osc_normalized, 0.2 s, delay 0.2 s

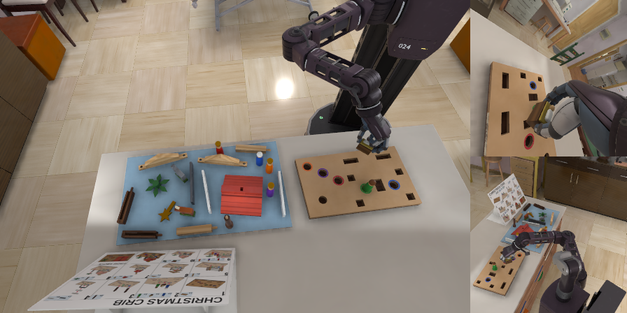R 514 -109 893, 22 -10 -97, 41 91 0, 37, tips 13 13 105, 20 62 105, 6 63 105, -9 36 47, -18 35 43. Base. Camera 1012 -338 1597, -44 -20 -87, -28 96 -7

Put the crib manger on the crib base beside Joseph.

[0.000, 0.000, 0.000, 0.000, 0.000, 0.000, 0.46, 0.000, 0.000, 0.000, 0.000, 0.000, 0.000, 0.000, 0.000, 0.000, 0.000, 0.000, 0.000, 0.000, 0.000, 0.000, -0.017, 0.110, -0.011]
